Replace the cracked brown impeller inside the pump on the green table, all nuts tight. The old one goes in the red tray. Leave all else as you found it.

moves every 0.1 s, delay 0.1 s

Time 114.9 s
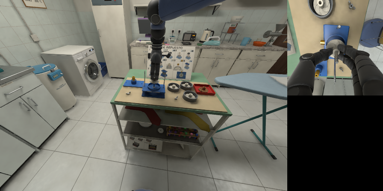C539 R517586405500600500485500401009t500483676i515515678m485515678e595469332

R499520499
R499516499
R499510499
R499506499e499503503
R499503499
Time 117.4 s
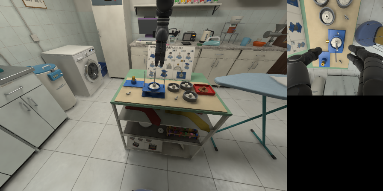C539 R525556407500600500485500401094t500441677i515558679m485558678e593455318

R526512505
R531514506e518508501
R535516508e519509501
R536516508e520510501
R537517508e521512502
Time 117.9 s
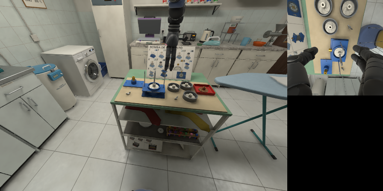C539 R542564411500600500485500401106t500435677i515564678m485564678e602459318

R538517508e520512501
R538517508e519512502
R537517509e518512502
R537517509e518512502
R536518508e519515503
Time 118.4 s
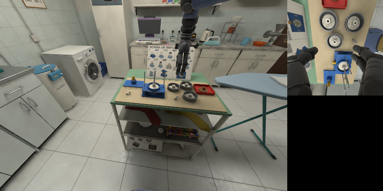C539 R562574416500600500485499401107t500435677i515564678m485564678e612464318

R537519508e526525507
R535521508e526527508
R532525507e520522507
R526527505e514518506
R518527504
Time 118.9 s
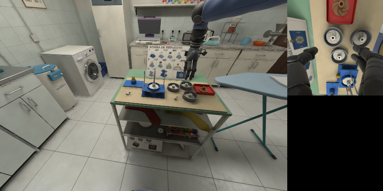C539 R580587420500600500485500401107t500435677i515564678m485564678e623475320

R512526502e515523509
R507523501e517527510
R503520500e513523509
R500513499
R498506499
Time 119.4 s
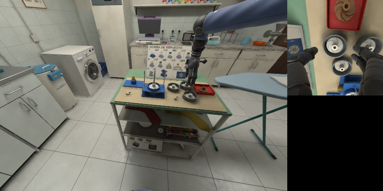C539 R584599421500600500485500401107t500435677i515564678m485564678e629485323

R498502499
hold
hold
hold
R500503499
R500508499
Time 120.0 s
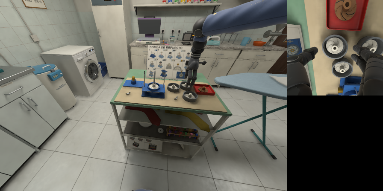C539 R584600421500600500485500401107t500435677i515564678m485564678e630486324

R500512500
R499514500
R499514499
R499513498t500506500i500497500m500496500
R499509499i500496500m500495500
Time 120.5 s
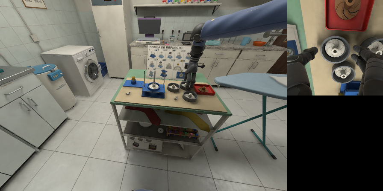C539 R585608421500600500485500401106t500435677i515564678m485564678e631490326

R499506499
R499502499i500496500m500495500
Ri500496500m500495500
Ri500496500m500495500
Rt500502500i500496500m500495500
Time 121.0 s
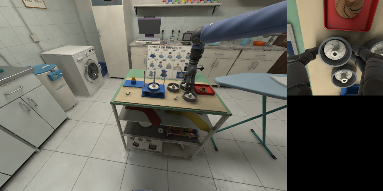C539 R585611421500600500485500401094t500440677i515558678m485556678e632491326

Rt500503500i500496500m500495500
Rt500504500i500496500m500500499
Rt500499500i500495500m500501500
Rt500500499i500500499m500499500
Rt500506500i500496500m500494500
Rt500513500i500492500m500490500
R499497500t500517499i500488499m500487499
R499491499
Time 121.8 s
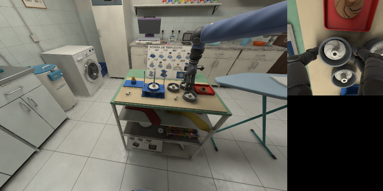C539 R585611421500600500485500401088t500443677i515553678m485554678e632491326

R498484499t500517499i500487499m500486499
R498474499e495489495
R499466499e493485494
R499457499e492482492
R498453499e490481493
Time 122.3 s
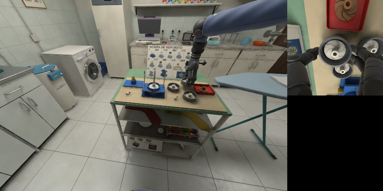C539 R585597421500600500485500401087t500443677i515553678m485553678e630484323

R493451498e487479493
R487451496e484478494
R476455493e482480496
R467462491e480483498
R458471489e480486501
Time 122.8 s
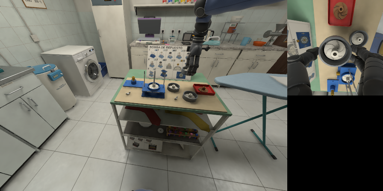C539 R574572418500600501485501401087t500443677i515553678m485553678e622472318

R454477488e479487503
R451483487e472481500
R451485487e471481499
R451485486e476488502
R452485487e480493505
